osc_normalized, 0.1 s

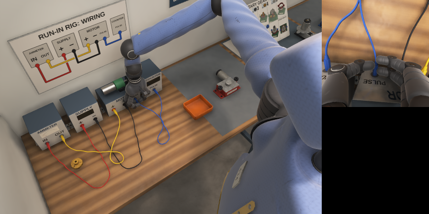R 656 -553 35, 1 0 -100, 58 81 1, 2, tips 0 -12 157, 15 10 160, -15 14 160. Base. Camera 241 258 1142, 21 -58 -79, -95 -30 -3

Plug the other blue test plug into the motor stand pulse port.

[0.013, -0.009, 0.001, 0.000, 0.000, 0.000, 1.00, 0.000, 0.000, 0.000, 0.000, 0.000, 0.000, 0.000, 0.000, 0.000, 0.000, 0.000, 0.000]
